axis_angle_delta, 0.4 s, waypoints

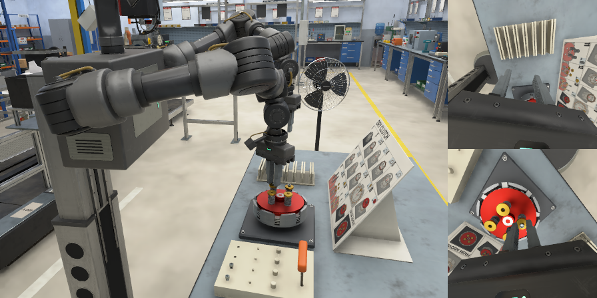R 495 25 133, 0 0 -100, -75 66 0, 17. L 520 277 222, 0 0 -100, 90 -43 0, 46. Base. Camera 493 -869 575, -15 92 -36, 99 15 -2

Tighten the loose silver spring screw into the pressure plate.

right position: -0.1 0.0 0.1; rotation: 0.01 -0.01 1.00 60.1
left position: 0.0 0.0 0.0
base: 0.0 0.0 0.0
